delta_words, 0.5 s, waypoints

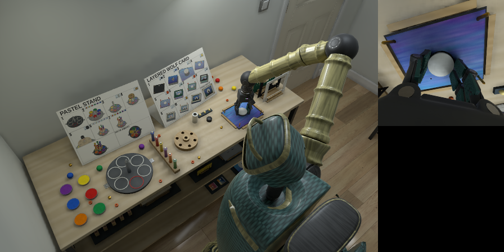R 316 1230 1181, 0 100 -1, -100 0 -10, 56. Base. Camera 1257, 0 76 65, 100 0 0

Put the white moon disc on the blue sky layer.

R right 1 down 4 tipright 1 close 6 B500500500
